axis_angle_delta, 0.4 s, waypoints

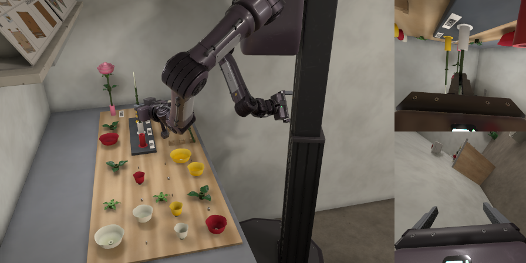R -102 -290 883, -82 -55 -18, -21 57 -79, 110. L 515 55 1011, 74 -65 -17, 66 75 0, 6. Base. Camera 71 1252 1552, 16 -87 -46, -99 -16 -4

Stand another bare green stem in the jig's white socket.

right position: 0.0 0.0 0.0; rotation: 0.15 -0.67 -0.73 0.4
left position: 0.0 0.1 -1.0; rotation: 0.27 0.17 0.95 0.1; gripper: 2.4
base: 0.0 0.0 0.0
